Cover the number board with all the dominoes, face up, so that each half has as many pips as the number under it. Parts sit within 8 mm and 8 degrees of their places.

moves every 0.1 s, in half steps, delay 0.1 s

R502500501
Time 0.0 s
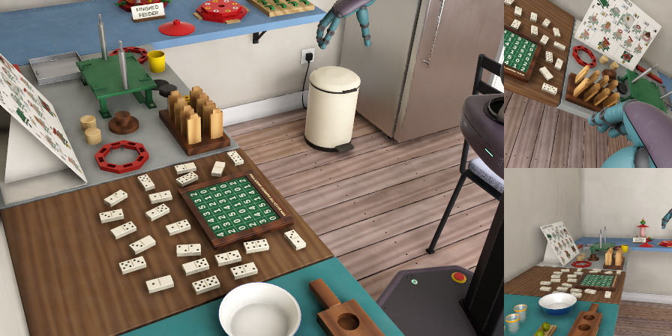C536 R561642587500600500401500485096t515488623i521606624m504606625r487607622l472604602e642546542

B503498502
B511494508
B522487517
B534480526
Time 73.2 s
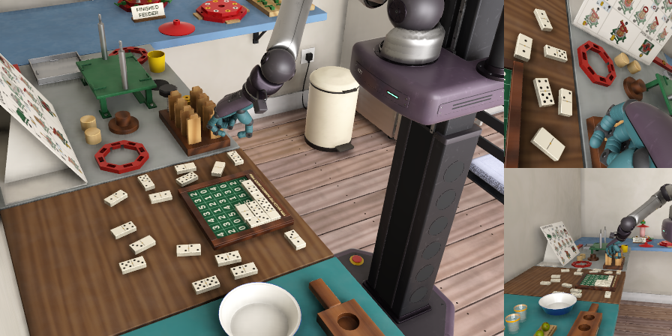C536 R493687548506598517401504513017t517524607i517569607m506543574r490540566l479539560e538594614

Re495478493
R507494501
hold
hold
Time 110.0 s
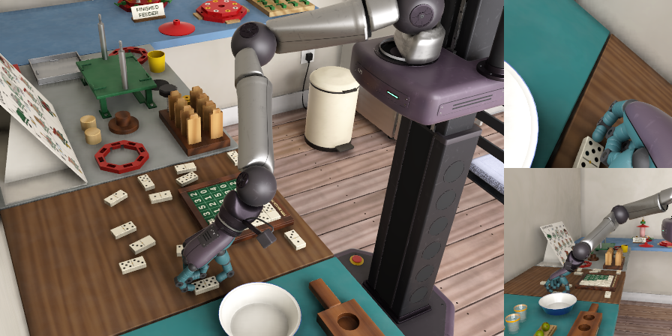C536 R482712446500600500410500456029t516517607i516577607m506544572r490540564l479539558e504625542

R500496503i500493499m500500497r500500497l501501497
R500478503t501506498m500500497r500500497
R502458507500504500500t500507498i501492498m500500497r500500497l500500498
R510442529500520500500m500500497r500500497l500500498e495480522
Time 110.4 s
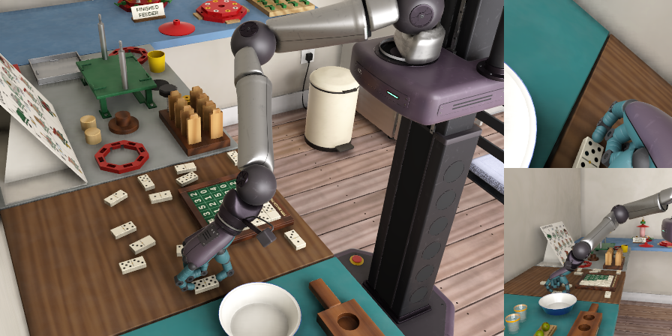C536 R482711446500600500410500456028t517517607i516577608m506544569r490540561l479540555e503625542

R517444561500540500500e498488537
R529462600500564500500m500500497r500501498l500501498e503508552
R535480630500584500500e509522555
R541494648500596500500e515536557
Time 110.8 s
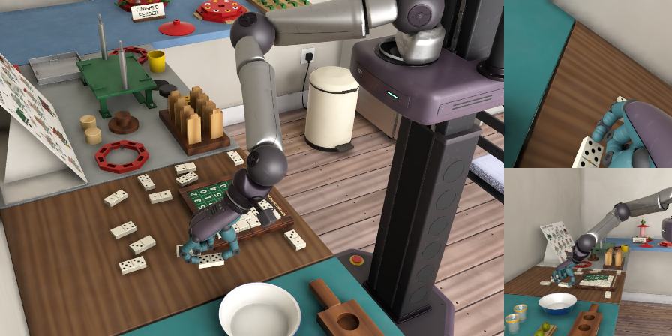C536 R485703457500600500402500480028t517517607i516577608m506544565r490541558l479540553e503622548

R543498655500602500500m500501498r499501499l500501499e521544559
R543500655503604500500e525550560
R543500655503604500500e517520555
R544500654501602498500r500501499e505480551
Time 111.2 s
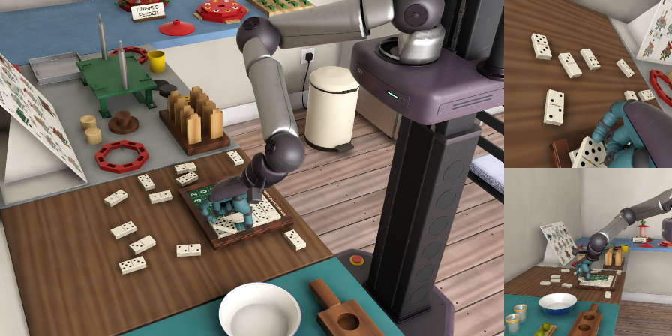C536 R492702482500600499407500538029t517517607i516577608m506545563r490542557l478541552e506629559

R543502652503600500500e496448546
R538510633503588500500e494442539
R528518607503570500500e497454529
R519516565501544498500e497468516
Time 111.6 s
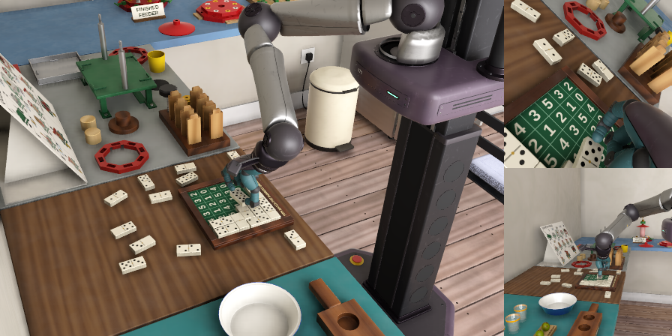C536 R499703507499600499442500581029t517517607i516577608m506545563r490542556l478541551e507624567

R509508533501522498500
hold
R503500503
hold
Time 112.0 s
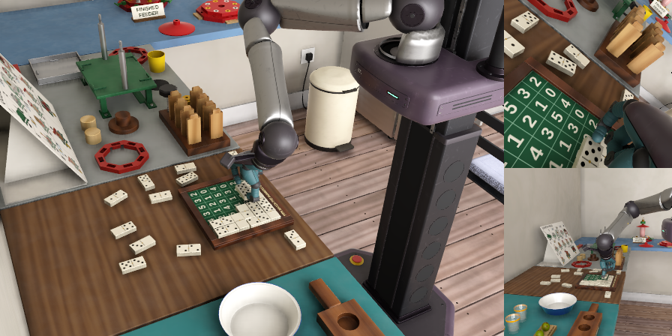C536 R500705513500600500454500589029t517517607i516577608m506545563r490542556l478541551e506619570

hold
R500504503500498500500e498494493
R499510504500496500500e495486493
R499512504e493482489
R502514501500496500500e493486486
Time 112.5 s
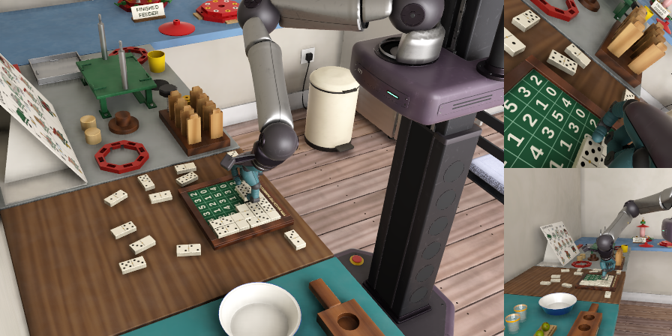C536 R500706513500600500452500588029t517517607i516577608m506545563r490542556l478541551e506619569

R506512499e495492488
R511512499e498502490
Re499504492
R507504501t498505499i501493498
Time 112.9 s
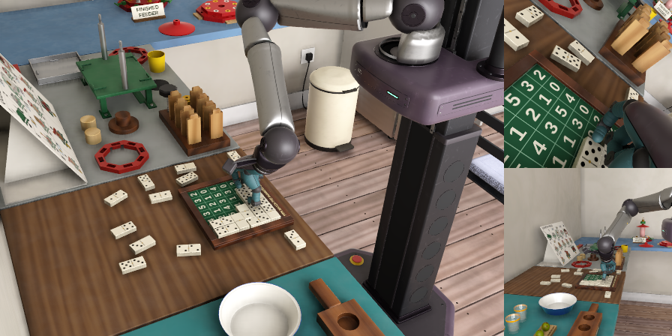C536 R501708513500600500451500587029t517517607i516577608m506545563r490542556l478541551e505617567

R504500501t499501500i500497500
R502498501t500499500i500501500
Rt499496502i499503502
hold
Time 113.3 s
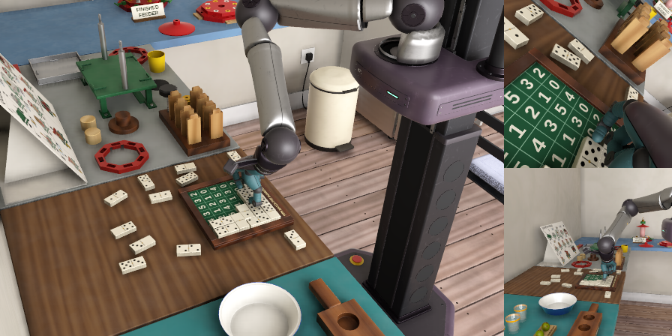C536 R501708513500600500451500587029t516517607i516577608m506545563r490542556l478541551e505617567

Rt500497502
R503500500
Rt500498502
hold
Rt500497502
hold
R503498500
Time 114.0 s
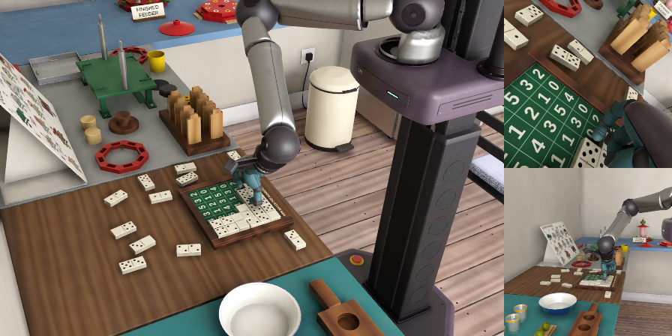C536 R501708513500600500451500587033t516515609i515580610m506545563r490542556l478541551e505617567

R503486500t501497501
R492478501502502501500t501497501
R467476502m500499502r500499501l500499501
R434482505500506500500t500509496i501491497m500499511r500498510l501498508
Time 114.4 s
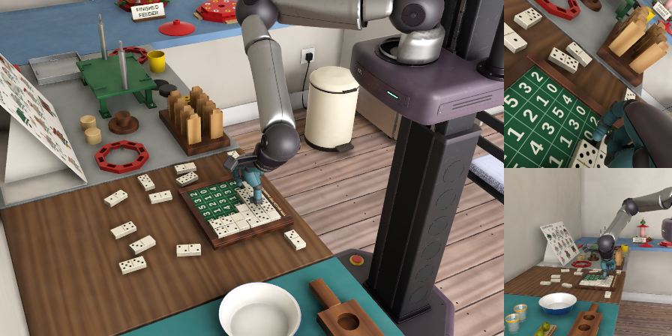C536 R500706513500600500452500588036t516512610i515580610m506545563r490542556l478541551e505616567

R397490505500508500500t499503500i500498500m500499511r500498509l501498508e499484504
R373496506500510500500t499501498i500499498r500499507e497486497
R360498506500510500500t501506499i501497499r500500502e496494489
R357498506500508500500t500502499i501494498e494496479
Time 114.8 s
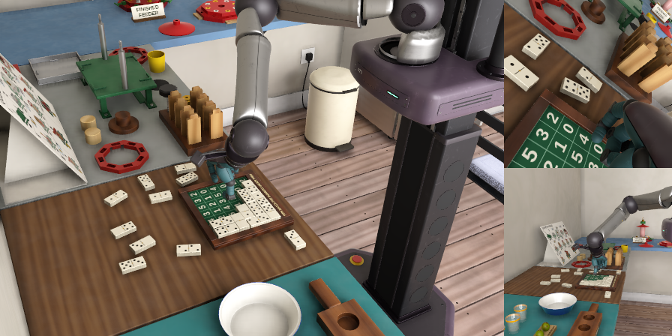C536 R486704514500600500455500589029t516516609i516577609m506544574r490540565l479539559e505613568

R356498508499510502500t500500498i500497499
R364502507500508503500t500503499i500496500
R384514505500508503500
R415522505
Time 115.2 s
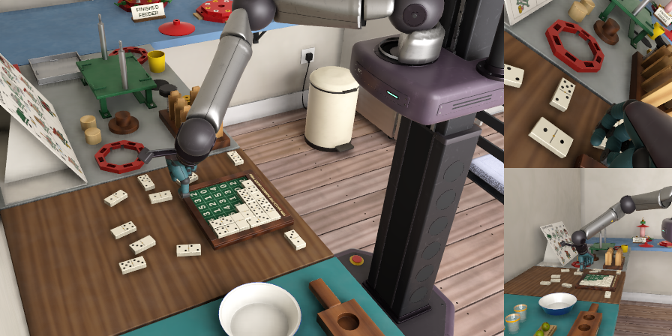C536 R458705515501600500461500592022t516520607i517571608m506544574r490540566l479539559e503612563

R453520503t500503500i500499500
Rt500500499i500498499
Rt501502499i501496499m500500498r500500499l500500499
Rt500499500i500499500m499500500r500501500l500499500
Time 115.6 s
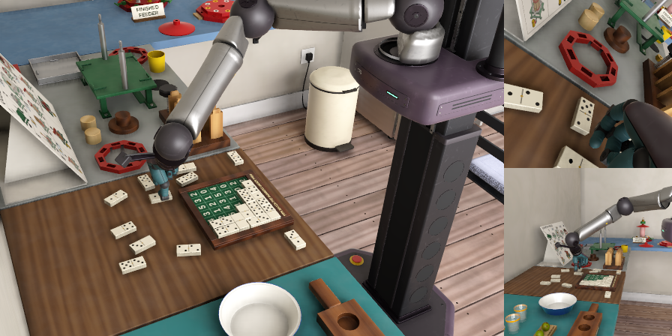C536 R450707515500600500462500593018t516523606i517568607m506544574r490540566l479539559e503615558

Rt501502500i500502500m500500501r500500501l500500501
R501504498500502500500t500501500m500500501r500500501l500500501
R501514498
R501524498
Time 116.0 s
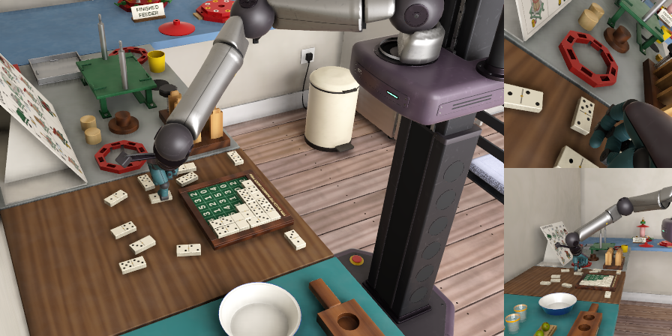C536 R450708515500600500462500593017t517525606i517569607m506544574r490540566l479539560e503615558

R501526498499500502500
R502520501
R503512500
R502504501t500505500i500496500
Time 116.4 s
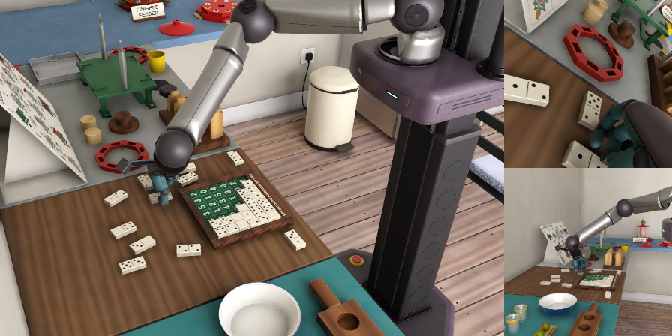C536 R450712515500600500463500593017t517525606i517569607m506544574r490540566l479539560e503617556

R500500500
Ri500496500
Ri500496500
Ri500496500
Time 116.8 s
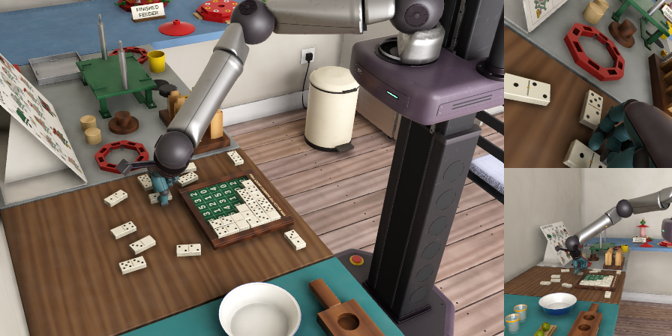C536 R450713515500600500463500593011t517529606i517566607m506544574r490540566l479539560e503618556

Rt500498500i500499500r500500499l500500499
Rt501501498i501497498m500500498r500500498l500500498
Rt501505498i501496498m500500497r500500497l501500497
R502490501t501507498i501494498m500500497r500500497
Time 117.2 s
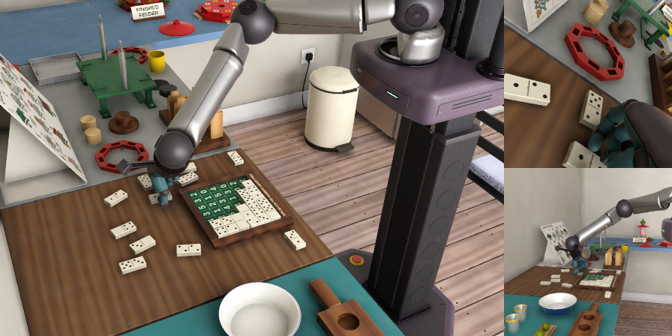C536 R450712515500600500463500593011t517528606i518564607m506544573r490540565l478539559e503618556

R502470501t500506498m500500497r500500497l501501497
R507452501500494500500i501493498m500500497r500500497e499476520
R524444496500474500500i501493497m500500497r500500497l500500498
R546450494500450500500m500500497r500500497l500500498
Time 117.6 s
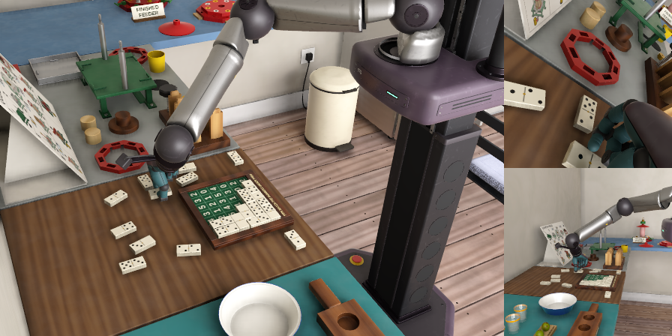C536 R450708515500600500461500592010t518529607i518564608m506544569r490540561l479540555e503615557

R573466493500422500500
R592484493500404500500t500506497m500500497r500501497l500501498e519446581
R601496491501394498500e523446582
R604500490500392497500m500500497l500501498e527452574
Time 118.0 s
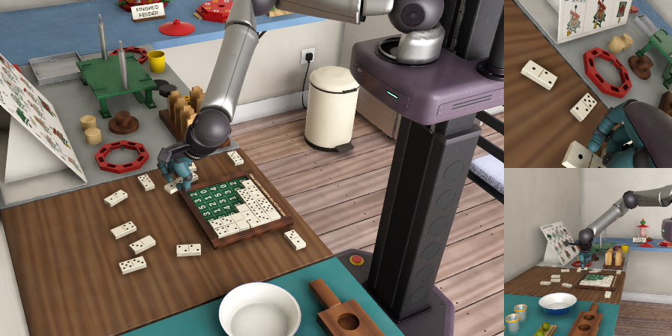C536 R462702513499600500424499566010t518529607i518564608m506544566r490541558l479540553e504606568

R604500487498392499500e529448571
R604500490498392499500m500501498r499501499l500501499e532450565
R604498490500392500500e533450561
R599502491500398500500e530458551
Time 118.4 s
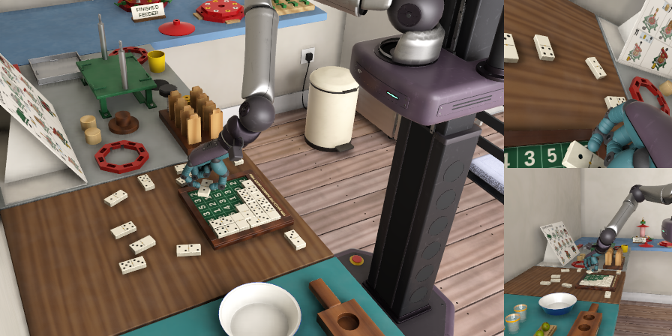C536 R479702512500600500400500507011t518529607i518564608m506544563r490541557l478541551e509597581

R584512492498412499500r500502499e526478540
R562518494498434499500
R535514498498462499500
R515506497
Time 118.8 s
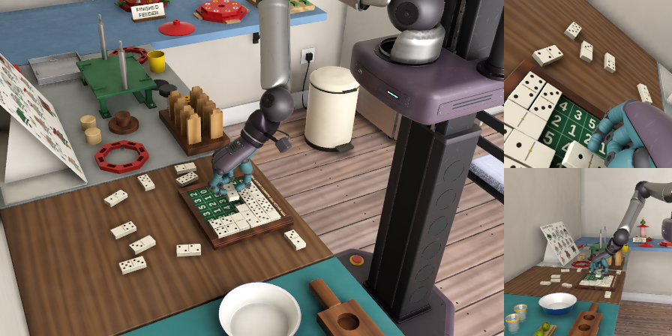C536 R493704510500600500409500458011t518529607i518564608m506545563r490543556l478542551e513592588

hold
hold
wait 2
R503508503500498500500
R506516502499496502500
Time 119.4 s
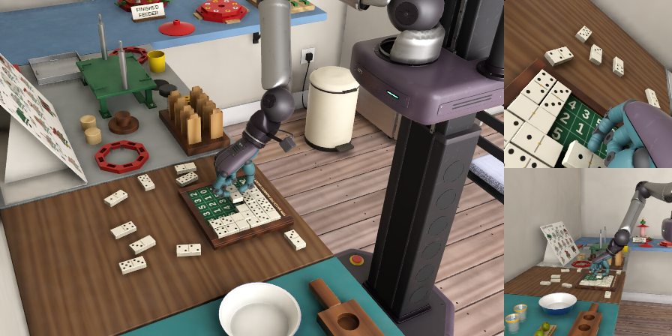C536 R494705510500600500411500455011t518529607i518564608m506545563r490543556l478542551e514592589

R510520500
R511516499
R510510498
Rt500505498i501495498
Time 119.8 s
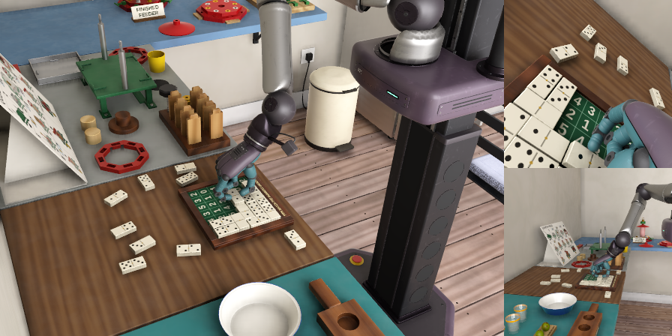C536 R495708510500600499412500453011t518529607i518564608m506545563r490543556l478542551e514595590

Rt500502499i500498499
Rt500499500i500501500
Rt500496501i500503500
hold
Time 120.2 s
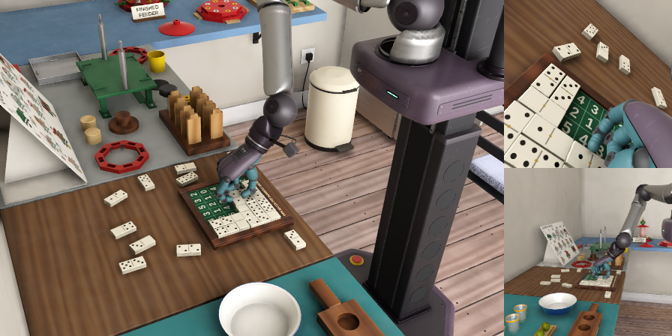C536 R495709510500600499412500453011t518529607i518564608m506545563r490543556l478542551e514596590

Rt500499500i500503500m500499503r500499502l500499501
hold
Rl500500501
Rm500500503r500500502l501499502
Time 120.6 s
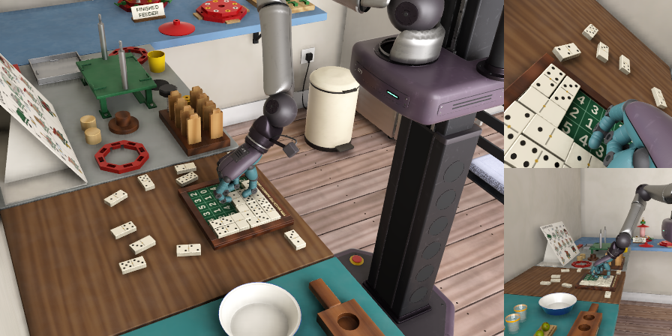C536 R496708510500600499412500453015t517526607i518567608m506544564r490543557l478541552e514596589

Rm500500504l501498502
Rr500500502l501499502
Rr500500502l500500502
R502496501
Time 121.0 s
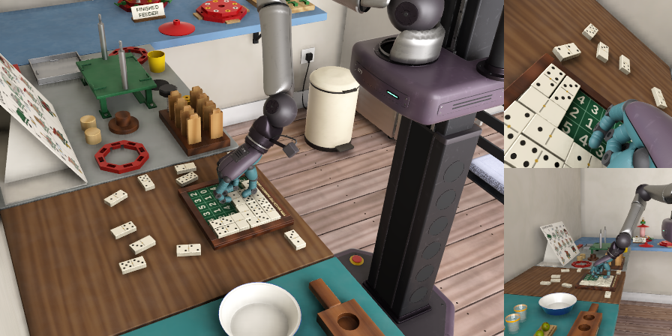C536 R495709510500600499412500453015t518526607i518568608m506544569r490542560l479540554e514596589

R502486501502500501500r500499501
R497472503503498500500t499494500i499506500m500500501r500499501l500500502
R482464516503494500500t497486506i497515507m500500503r500500502e509450505
R458464532500490500500t497486507m500500504r500500502
